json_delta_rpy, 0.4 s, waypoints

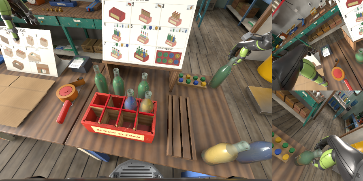R 613 -523 210, 0 0 -100, 99 -13 0, 30, tips 15 24 124, 24 68 125, 6 69 125, -10 40 66, -21 39 59. L 522 386 416, 0 0 -100, -100 -1 0, 96, tips 15 12 123, 21 -106 124, 4 -106 125, -13 -107 122, -28 -104 102. Base. Head 0 52. Camera 99 -1 601, 62 0 -79, 0 -100 0

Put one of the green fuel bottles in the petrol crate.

{"right": {"position": {"x": 0.1, "y": -0.7, "z": -5.8}, "rotation": {"roll": 0.0, "pitch": -0.1, "yaw": 0.0}, "grip": 0.22, "thumb": {"thumb_x": 0.1, "thumb_y": 4.7, "thumb_z": 0.9}, "index": {"index_x": 0.2, "index_y": -1.2, "index_z": -0.3}, "middle": {"middle_x": 0.0, "middle_y": -7.7, "middle_z": 0.0}, "ring": {"ring_x": 0.0, "ring_y": 0.1, "ring_z": -0.1}, "little": {"little_x": 0.3, "little_y": -0.1, "little_z": -0.1}}, "left": {"position": {"x": 0.0, "y": 0.3, "z": 0.0}, "rotation": {"roll": -0.1, "pitch": 0.0, "yaw": 0.0}}, "head": {"pan": -0.1, "tilt": -0.1}}
